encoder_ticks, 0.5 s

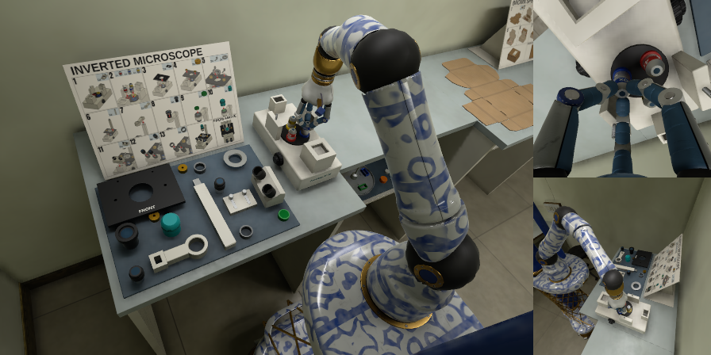R joints -20 42 -42 90 32 60 -62, 564 -76 125, 1 0 -100, 86 50 1, 13, tips 0 -14 147, 13 7 147, -12 8 147. Torso joints 578. Base. Camera 14 436 754, 50 -37 -78, -44 -89 14
1822,2528,1566,3073,2409,2729,1348,13,0,-14,147,13,7,147,-12,8,147,578,0,0,2048

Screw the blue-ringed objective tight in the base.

1739,2602,1414,3075,2541,2783,1998,10,0,-13,146,11,7,147,-12,4,147,577,0,0,2048
